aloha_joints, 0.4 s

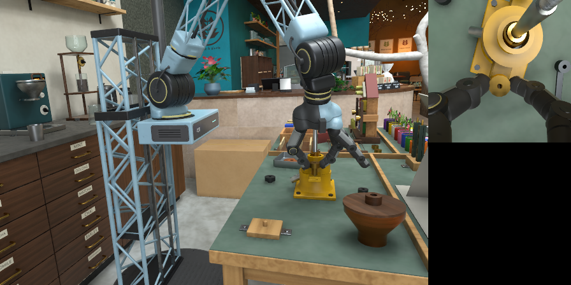R joints 21 32 -16 110 28 54 -67, 565 -260 106, -2 31 -95, 98 19 4, 21, tips 0 -24 176, 30 115 165, 0 21 177, -30 116 164. Torso joints 481. Camera 544 -1109 349, -28 94 -21, 96 27 -6
[0.372, 0.564, -0.282, 1.926, 0.489, 0.941, -1.168, 0.14, 0.000, -0.024, 0.176, 0.030, 0.115, 0.165, 0.000, 0.021, 0.177, -0.030, 0.116, 0.164, 0.481]

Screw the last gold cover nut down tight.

[0.313, 0.475, -0.373, 2.111, 0.800, 0.697, -0.638, 0.04, 0.000, -0.005, 0.168, 0.030, 0.103, 0.172, 0.000, -0.006, 0.166, -0.030, 0.106, 0.171, 0.480]
